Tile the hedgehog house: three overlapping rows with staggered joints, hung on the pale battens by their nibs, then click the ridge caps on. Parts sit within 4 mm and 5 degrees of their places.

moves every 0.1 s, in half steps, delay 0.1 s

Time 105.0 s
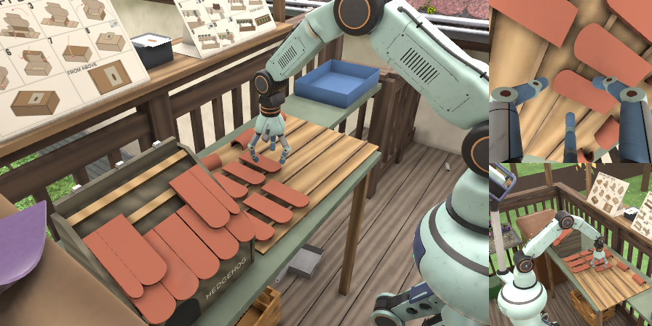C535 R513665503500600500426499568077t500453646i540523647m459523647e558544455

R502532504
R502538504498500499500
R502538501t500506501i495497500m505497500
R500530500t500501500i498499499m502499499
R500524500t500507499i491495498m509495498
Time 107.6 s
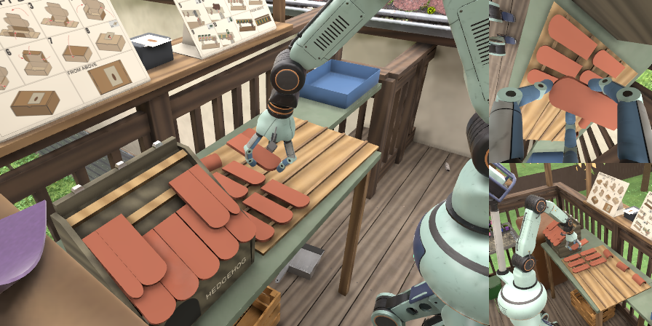C535 R507632448482597516426476563062t500461646i535519646m466519646e579512417

R475456404504498508500
R464462403503498507500
R452472407504500505500
R442484410504500505500
R433492414
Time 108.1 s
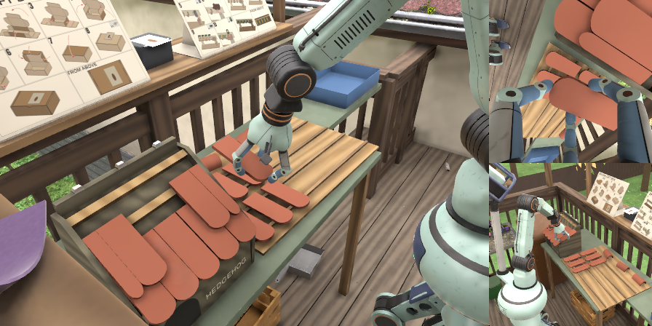C535 R499621423476595521427468561062t500462646i535519646m466519646e584509409

R429498419501498503500i478492493
R427502419
R424502420501500503500
R425502421
R425502421501498503500
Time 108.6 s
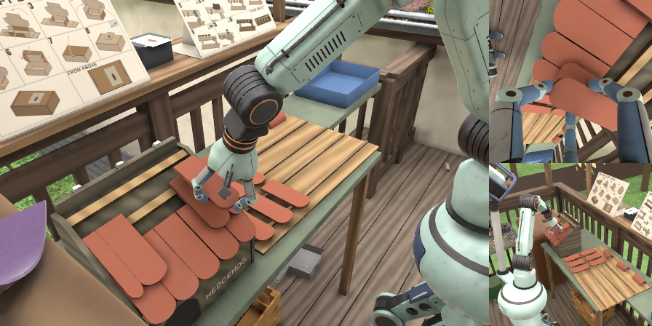C535 R479620400474594523428465560062t500462646i534520646m466519646e568516401

R427506422502498504500
R432510425
R452522449
R475528473
R489518491
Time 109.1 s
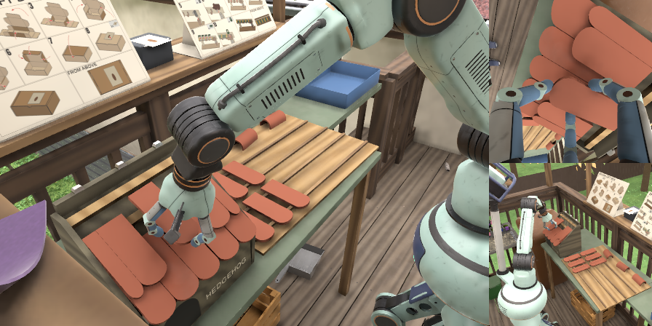C535 R461623381473593524428464559062t500462646i534520646m466519646e553528391

hold
R500500500501500503500
Ri478492493m521493493
hold
hold
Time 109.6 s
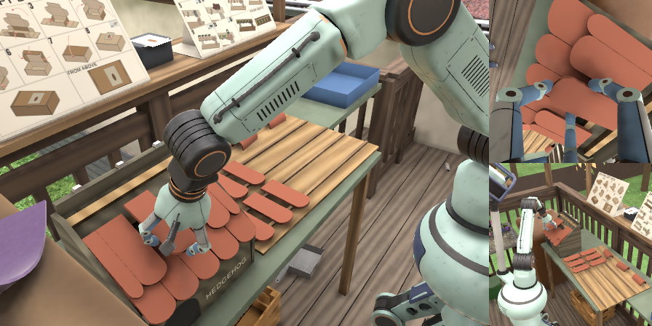C535 R460626379472593524428463559062t500462646i534520646m466519646e552530390

hold
R497508505
R493516507499498502500
R488520507
R489520505499498502500
R493514500
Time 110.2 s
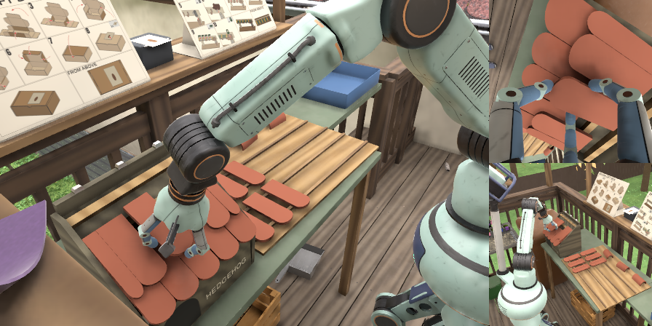C535 R458629381471593523428463559062t500462646i534521646m466520646e550531390

R498508496t500508498i483494495m517494495
Rt500503500i494498499m506498499
Rt500499500i501500500m499500500
Rt500497500i503501500m498501500
Rt500495500i504502500m496502500
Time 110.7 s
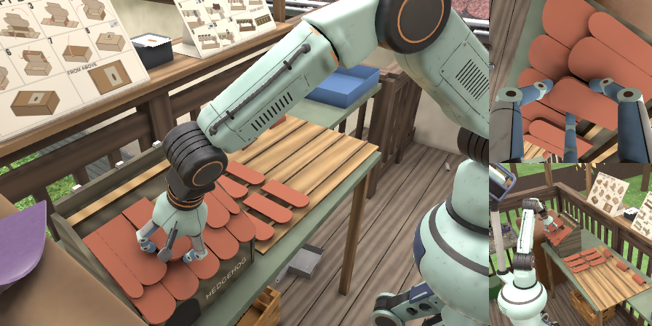C535 R457631380470593523428463558064t500461646i535521646m465520646e549532390

Rt500493500i505503500m496503500
Rt500495500i504502500
Ri502501500
hold
hold
R506484494t500500501
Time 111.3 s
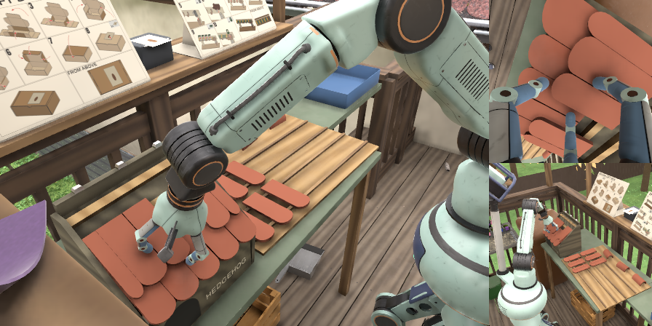C535 R457631380470593523428463558077t500454646i540524646m460523646e549532390

R517468492
R536462507498500499500
R552466530496500495500
R561476556494500494500
R567488572494502494500
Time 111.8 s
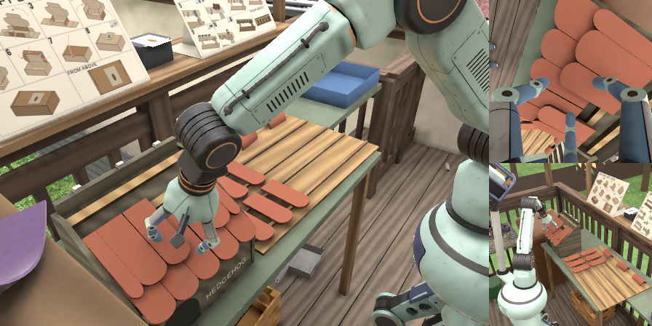C535 R464624382471593521427464559077t500454647i540524646m460523646e556525392

R570494576496502492500
R570494576496502492500
R570494576496502492500
R568494577496502492500
R570496578496502492500
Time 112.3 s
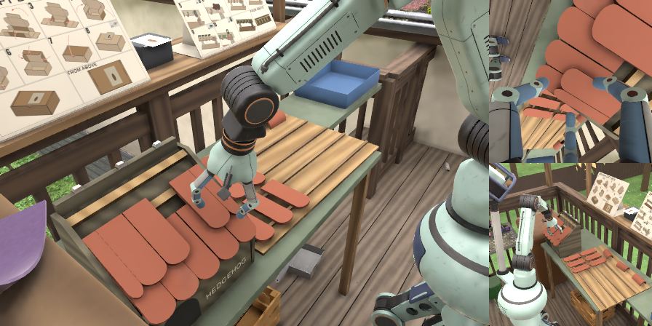C535 R483622402477596517426471561077t500454647i540524646m460523646e571515403

R567500576496502492500
R567510576496502492500
R564522577496502492500
R561534575496502492500
R556544571494502491500
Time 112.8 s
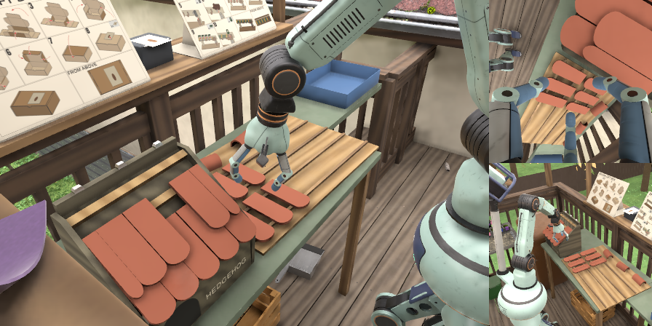C535 R504624425484598512426480564077t500454647i540524646m460523646e583509411

R551556568494502491500
R546566565496502492500
R544572561496502492500
R540576558494502491500
R539574557494502491500
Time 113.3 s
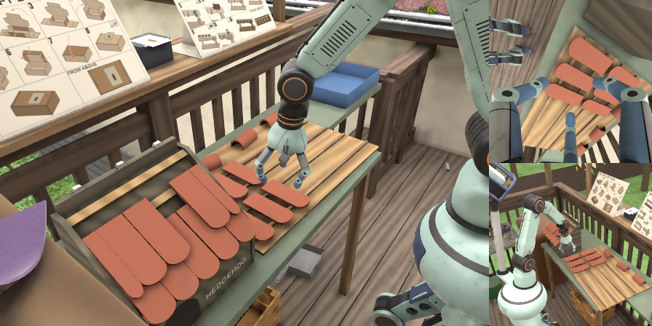C535 R516639441490599507425488566077t500454647i540524646m460523646e578512418

R539574557496502492500
R539574557496502492500
R536570553496502492500
R529554543497502493500
R519536529
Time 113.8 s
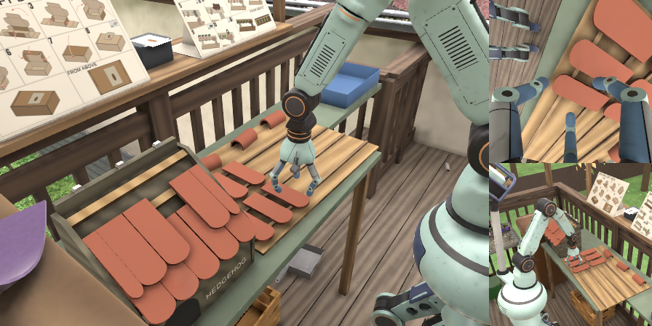C535 R527660456498600501426498567077t500454647i540524646m460523646e566522431

R510518514498500499500
hold
R500500500
hold
hold
